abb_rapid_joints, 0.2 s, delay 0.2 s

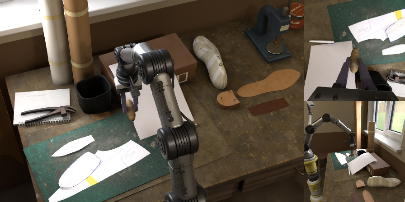R joints 1 28 22 81 -3 51 8, 470 -15 869, -5 -3 -100, 13 99 -4, 25. Camera -555 336 2148, 61 -25 -75, -36 -93 3
MoveAbsJ [0.8,27.9,22.5,81.5,-2.6,51.2,8.4], vmax, fine, tool0;
g_MoveTo 25.1;

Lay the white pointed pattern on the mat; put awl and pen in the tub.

MoveAbsJ [-6.4,30.9,19.2,72.4,-9.0,46.1,29.6], vmax, fine, tool0;
g_MoveTo 20.1;
